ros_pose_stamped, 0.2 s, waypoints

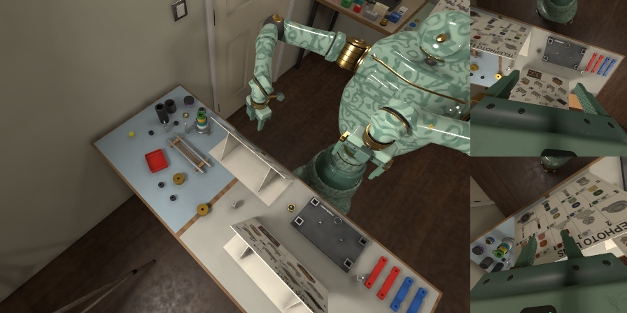R 422 -386 1090, -1 1 -100, 33 94 0, 48. L 475 -2 1294, 0 0 -100, 0 100 0, 110. Base. Camera 972 -49 1941, -38 -30 -87, -66 75 2
right_pose: {position: {x: 0.4217, y: -0.3855, z: 1.0895}, orientation: {x: -0.168, y: -0.986, z: -0.004, w: 0.007}}
right_gripper: {position: 0.0484}
left_pose: {position: {x: 0.4753, y: -0.0022, z: 1.2937}, orientation: {x: 0.001, y: -1.000, z: 0.000, w: 0.001}}
left_gripper: {position: 0.1100}
base: {forward: 0.0000, left: 0.0000, turn_left: 0.000}

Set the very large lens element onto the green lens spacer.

right_pose: {position: {x: 0.4219, y: -0.3858, z: 1.0893}, orientation: {x: -0.168, y: -0.986, z: -0.004, w: 0.007}}
left_pose: {position: {x: 0.4756, y: -0.0024, z: 1.2936}, orientation: {x: 0.000, y: -1.000, z: 0.000, w: 0.001}}
base: {forward: -0.0058, left: 0.0490, turn_left: -0.001}
